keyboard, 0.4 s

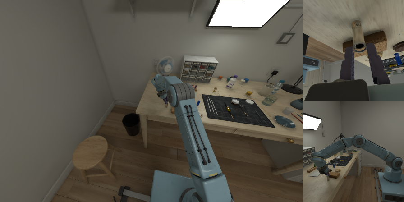R 119 563 605, 37 91 -17, 45 -1 89, 21. Base. Camera 628, 0 67 74, 100 0 0

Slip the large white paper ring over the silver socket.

> d4 f2 s2 x6
